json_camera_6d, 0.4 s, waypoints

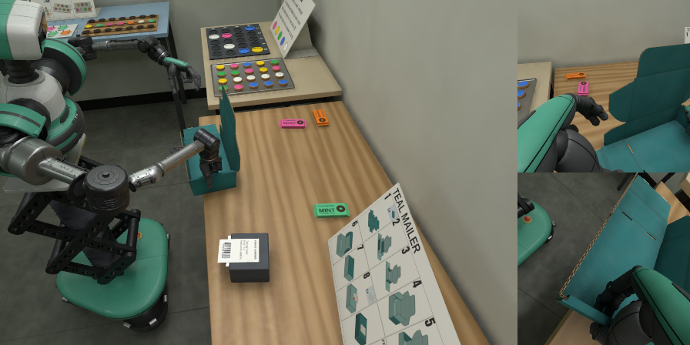R -174 38 1206, 9 90 43, -20 -41 89, 8, tips 15 29 123, 23 51 123, 5 53 121, -10 43 56, -22 42 51. L -284 -323 1320, 20 97 10, -98 21 -4, 70, tips 15 -4 124, 24 -89 126, 6 -90 125, -10 -40 66, -22 -39 59. Base. Camera 1706, -3 -71 -70
{"right": {"position": [-0.174, 0.038, 1.206], "rotation": [-0.976, 0.170, -0.138, -0.197, -0.409, 0.891], "gripper": 0.008, "thumb": [0.015, 0.029, 0.123], "index": [0.023, 0.051, 0.123], "middle": [0.005, 0.053, 0.121], "ring": [-0.010, 0.043, 0.056], "little": [-0.022, 0.042, 0.051]}, "left": {"position": [-0.284, -0.323, 1.320], "rotation": [0.063, 0.087, -0.994, -0.978, 0.206, -0.044], "gripper": 0.070, "thumb": [0.015, -0.004, 0.124], "index": [0.024, -0.089, 0.126], "middle": [0.006, -0.090, 0.125], "ring": [-0.010, -0.040, 0.066], "little": [-0.022, -0.039, 0.059]}, "base": [0.000, 0.000, 0.000]}

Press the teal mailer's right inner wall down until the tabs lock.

{"right": {"position": [-0.165, 0.035, 1.204], "rotation": [-0.957, 0.219, -0.188, -0.263, -0.392, 0.881], "gripper": 0.025, "thumb": [0.015, 0.020, 0.123], "index": [0.024, 0.066, 0.124], "middle": [0.005, 0.066, 0.124], "ring": [-0.010, 0.041, 0.058], "little": [-0.022, 0.041, 0.052]}, "left": {"position": [-0.283, -0.323, 1.320], "rotation": [0.064, 0.087, -0.994, -0.978, 0.205, -0.045], "gripper": 0.070, "thumb": [0.015, -0.004, 0.124], "index": [0.024, -0.090, 0.126], "middle": [0.006, -0.090, 0.125], "ring": [-0.010, -0.040, 0.066], "little": [-0.021, -0.039, 0.059]}, "base": [0.000, 0.000, 0.000]}
